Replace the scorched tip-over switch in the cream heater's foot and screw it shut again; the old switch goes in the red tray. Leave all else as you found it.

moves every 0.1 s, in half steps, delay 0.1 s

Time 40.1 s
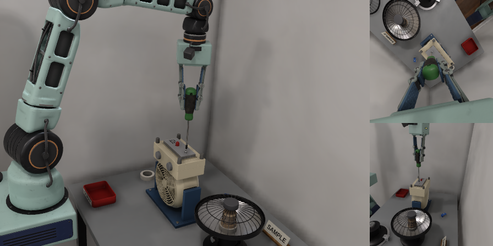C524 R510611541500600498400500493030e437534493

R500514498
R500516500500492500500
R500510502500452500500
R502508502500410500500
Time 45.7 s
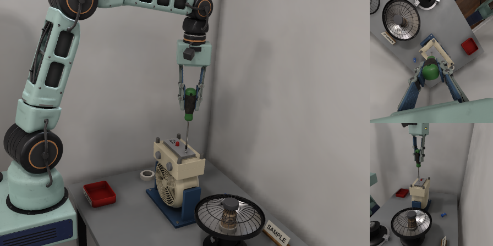C524 R510611541500600498400500493030e437534493

R500516500500492500500
R500510502500452500500
R502508502500410500500
R502508502500388500500
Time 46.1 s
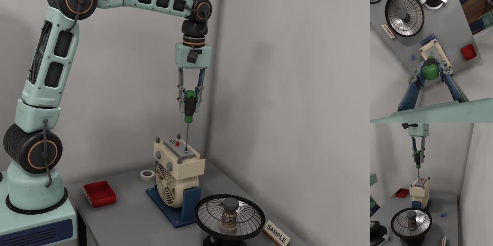C524 R510613541501600498405500469030e437533492

R502508502500384500500
R500508502500386500500
R500508502500386500500
R500508502500384502500
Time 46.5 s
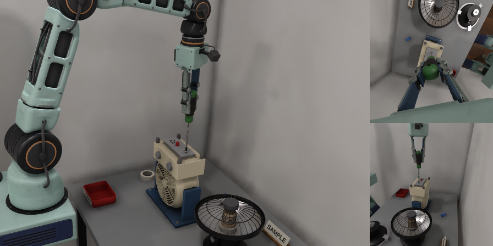C524 R510613541502600499462500408030e437533491

R502508502500384502500
R500508500502386502500
R498508500502386500500
R498508502500386500500
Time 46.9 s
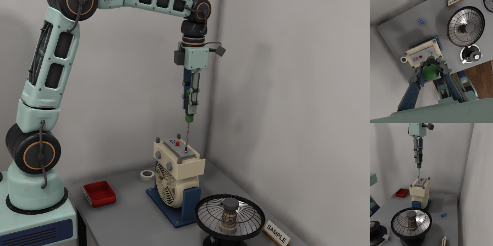C524 R510613541502600501546500411030e438533489

R500508502500384502500
R500508500500386502500
R500508500500386502500
R498508500500386500500
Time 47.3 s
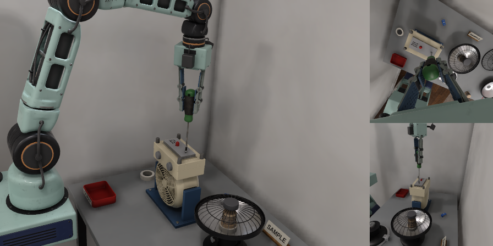C524 R510613541501600502597500477030e439533488

R500508500500386500500
R500508498500386502500
R500508500500382502500
R500508500500386500500
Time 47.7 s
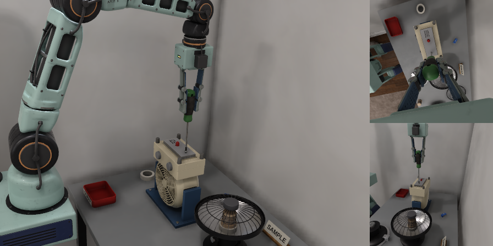C524 R510613541499600502580500559030e440533487

R500508500500386500500
R500508498500384500500
R500508498500392500500
R500508500500432500500
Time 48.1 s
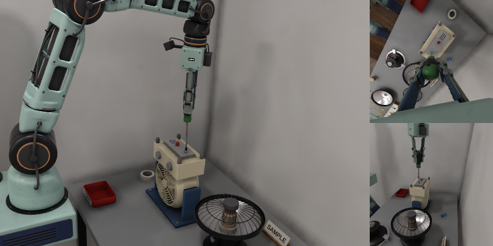C524 R510613541498600501508499600030e442534486

hold
hold
R500508500500498500500
hold
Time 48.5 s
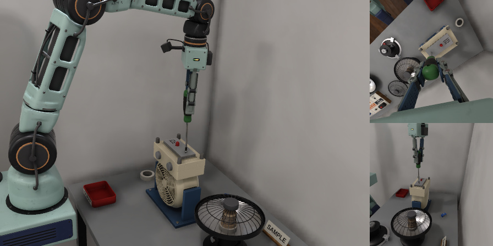C524 R510613541498600500488500599030e443534486

hold
R502482502500504502500
R503458507500512502500
R503454525500542500500
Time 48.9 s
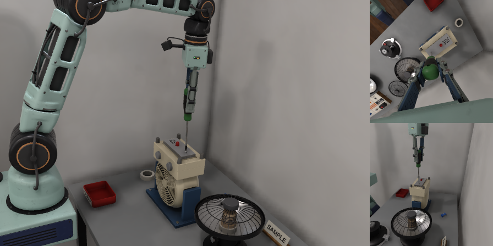C524 R510610541498600500490500600030e443534486

R502468546498574500500
R504486556498586500500
R506494559500590500500
R504496554500592500500
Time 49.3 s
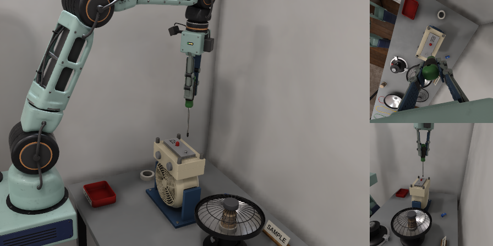C524 R510604550498600500535501594030e446536491

R504496556500594498500
R504496558500594498500
R504496556500592500500
R504498554500592500500
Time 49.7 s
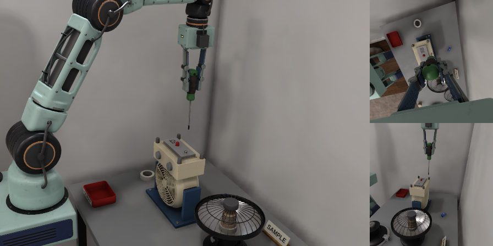C524 R511603562500600501588500548030e450540499

R504498554500592500500
R504500554500592500500
R505504552498590500500
R505510550498592502500
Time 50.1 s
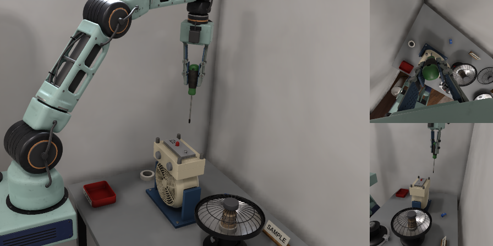C524 R513603576500600500596500471030e454546510

R504514548498594502500
R507520544498592502500
R507526541498592502500
R507536534498592502500
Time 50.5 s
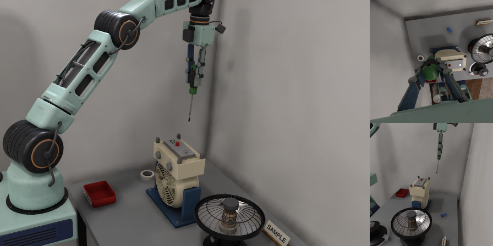C524 R514606586498600498554499416030e458556522

R507546532497592503500
R509560526499592506500
R510576519498594508500
R511594506500590510500
